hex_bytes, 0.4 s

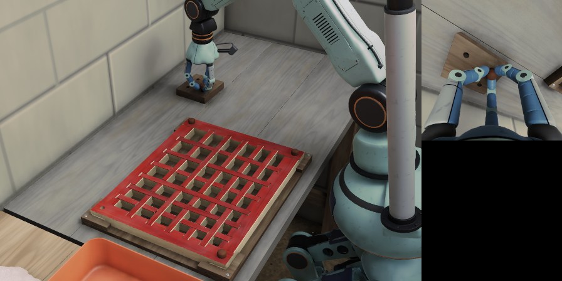R -25 845 1484, 0 100 0, -46 0 -89, 13, tips 0 -14 146, 12 7 146, -13 7 146. Base. Camera 889, 0 58 82, 100 0 0

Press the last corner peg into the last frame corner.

80C836611800800800FFF800800800800800800800800800800800800
